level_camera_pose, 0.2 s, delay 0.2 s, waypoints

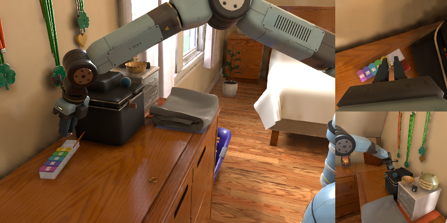R -316 398 780, -35 92 16, 43 0 90, 18. Camera 1250, 0 40 92, 100 0 0
R421600445465592516543500590018

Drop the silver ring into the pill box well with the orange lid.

R419605446465592517544500590010
